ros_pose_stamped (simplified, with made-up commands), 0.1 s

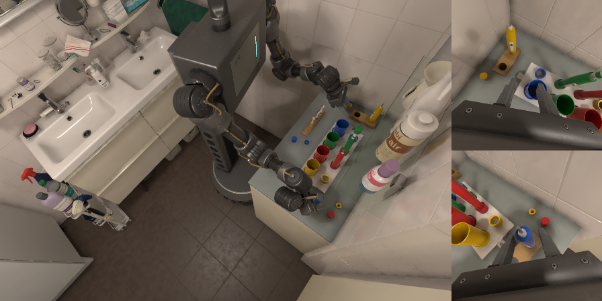R 553 -256 102, 51 43 -74, 64 -76 0, 48. L 528 205 158, 60 5 -80, 8 -100 0, 42. Base. Camera 470 -590 1093, -34 34 -88, 87 47 -16
right_pose: {position: {x: 0.5530, y: -0.2565, z: 0.1025}, orientation: {x: -0.877, y: -0.320, z: -0.337, w: 0.123}}
right_gripper: {position: 0.0484}
left_pose: {position: {x: 0.5277, y: 0.2046, z: 0.1578}, orientation: {x: -0.947, y: -0.038, z: -0.317, w: 0.012}}
left_gripper: {position: 0.0423}
base: {forward: 0.0000, left: 0.0000, turn_left: 0.000}

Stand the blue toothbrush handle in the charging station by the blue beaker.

right_pose: {position: {x: 0.5530, y: -0.2564, z: 0.1024}, orientation: {x: -0.877, y: -0.320, z: -0.337, w: 0.122}}
left_pose: {position: {x: 0.5130, y: 0.2490, z: 0.1288}, orientation: {x: -0.946, y: -0.059, z: -0.317, w: 0.019}}
base: {forward: 0.0002, left: 0.0000, turn_left: 0.000}
